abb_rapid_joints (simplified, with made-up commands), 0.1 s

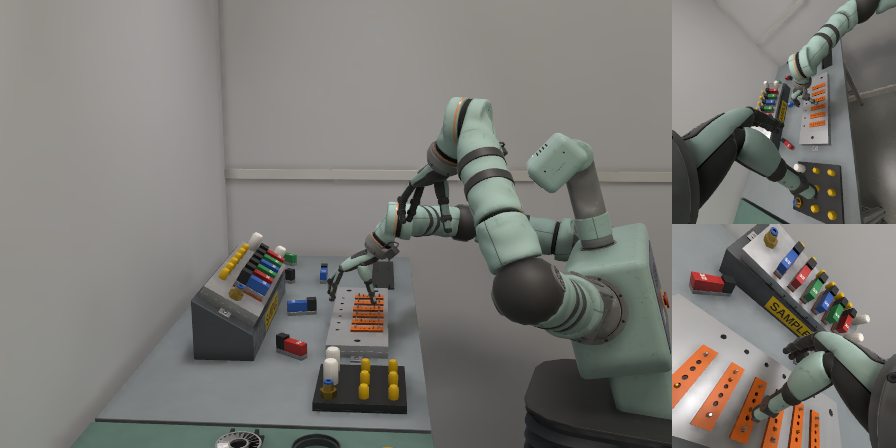R joints 112 23 -64 79 92 -104 102, 592 108 68, 0 3 -100, 99 17 0, 81, tips 13 -8 104, 18 85 105, 4 86 105. L joints 126 107 -48 112 164 -120 62, 372 297 298, 0 0 -100, -88 48 0, 81, tips 13 10 103, 18 -89 104, 3 -90 105. Torso joints 122. Base. Camera 52 1368 549, 41 -89 -22, -91 -42 0
T_ROB_R: MoveAbsJ [111.9,23.1,-64.1,79.5,91.7,-104.1,102.3], v10, fine, tool0;
T_ROB_R: g_MoveTo 80.6;
T_ROB_R: Set_thumb [12.6,-7.6,104.1];
T_ROB_R: Set_index [17.6,85.4,105.1];
T_ROB_R: Set_middle [3.5,86.2,105.3];
T_ROB_L: MoveAbsJ [126.0,107.2,-48.4,112.2,164.1,-119.9,61.5], v10, fine, tool0;
T_ROB_L: g_MoveTo 80.6;
T_ROB_L: Set_thumb [12.7,10.3,103.3];
T_ROB_L: Set_index [17.8,-89.0,104.3];
T_ROB_L: Set_middle [3.4,-89.5,105.2];
Set_torso [121.5];
Set_base [0.0,0.0,0.0];

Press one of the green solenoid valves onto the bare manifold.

T_ROB_R: MoveAbsJ [109.9,27.1,-63.2,78.8,90.3,-102.6,102.8], v300, fine, tool0;
T_ROB_R: Set_thumb [12.7,-7.4,104.2];
T_ROB_R: Set_index [17.5,85.5,105.0];
T_ROB_R: Set_middle [3.5,86.3,105.4];
T_ROB_L: MoveAbsJ [126.0,107.3,-48.4,112.2,164.1,-120.0,61.5], v10, fine, tool0;
